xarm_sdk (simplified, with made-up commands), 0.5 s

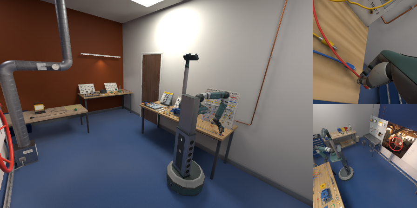R 420 -160 832, -4 -23 -97, 99 -12 -2, 0, tips 15 38 125, 16 54 126, 6 44 66. Base. Camera -1212 -1176 1711, 46 84 -28, 88 -47 5
arm.set_servo_cartesian([419.9, -159.9, 832.3, -178.9, 13.4, 83.6])
arm.set_gripper_position(0)
arm.move_thumb(15.2, 38.2, 125.2)
arm.move_index(16.2, 54.2, 126.3)
arm.move_middle(6.3, 43.8, 65.9)
base.move(0.0, 0.0, 0.0)

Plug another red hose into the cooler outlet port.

arm.set_servo_cartesian([420.1, -126.8, 877.5, -178.9, 13.5, 88.2])
arm.move_thumb(15.8, 48.2, 122.2)
arm.move_index(18.1, 42.7, 123.3)
arm.move_middle(6.3, 43.8, 66.0)
base.move(0.2, 0.0, 0.0)
